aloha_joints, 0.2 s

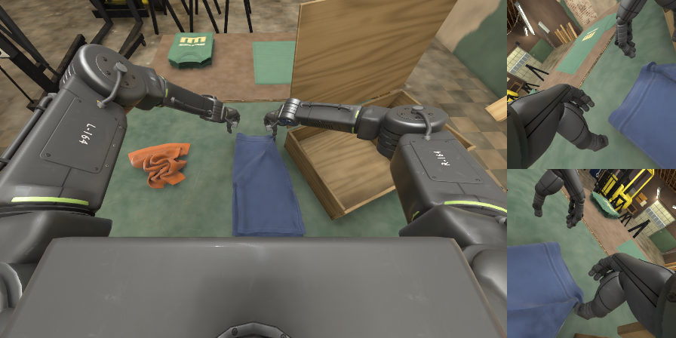R joints 74 26 -103 76 52 -38 48, 614 -74 110, -1 0 -100, 91 40 -1, 53, tips 12 6 104, 18 72 105, 4 71 105, -11 72 102, -23 74 92. L joints 95 11 -148 70 52 -12 85, 637 87 106, 2 -1 -100, -92 38 -2, 53, tips 12 -6 104, 18 -72 105, 4 -72 105, -10 -72 102, -23 -74 92. Torso joints 811. Base. Head 0 62. Camera 120 0 682, 46 0 -89, 0 -100 0
[1.655, 0.191, -2.576, 1.223, 0.911, -0.209, 1.491, 0.66, 0.012, -0.006, 0.104, 0.018, -0.072, 0.105, 0.004, -0.072, 0.105, -0.010, -0.072, 0.102, -0.023, -0.074, 0.092, 1.297, 0.458, -1.806, 1.325, 0.899, -0.657, 0.837, 0.65, 0.012, 0.006, 0.104, 0.018, 0.072, 0.105, 0.004, 0.071, 0.105, -0.011, 0.072, 0.102, -0.023, 0.074, 0.092, 0.811, 0.000, 0.000, 0.000, 0.000, 1.083]

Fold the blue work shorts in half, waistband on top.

[1.607, 0.124, -2.568, 1.135, 1.104, -0.217, 1.333, 0.67, 0.012, -0.006, 0.104, 0.018, -0.072, 0.105, 0.004, -0.072, 0.105, -0.010, -0.072, 0.102, -0.023, -0.074, 0.092, 1.262, 0.373, -1.798, 1.166, 0.921, -0.617, 0.807, 0.66, 0.013, 0.006, 0.104, 0.018, 0.072, 0.105, 0.004, 0.072, 0.105, -0.011, 0.072, 0.102, -0.023, 0.074, 0.092, 0.811, 0.000, 0.000, 0.000, 0.002, 1.083]
